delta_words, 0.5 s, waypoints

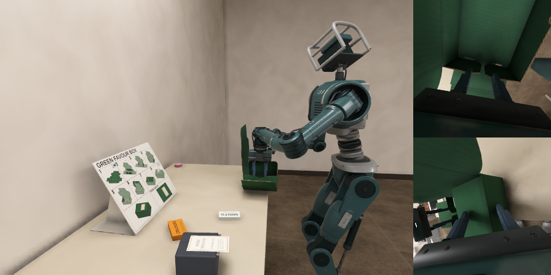R 316 395 1473, -51 70 -51, 19 66 72, 63. L 256 397 1242, -2 100 0, 96 2 -28, 45. Base. Camera 1266, -1 16 99, 100 4 0

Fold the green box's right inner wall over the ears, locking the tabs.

R left 5 down 16 near 9 tipaway 22 tipright 6 close 5 L down 13 near 1 tipright 1 open 3 B500500500
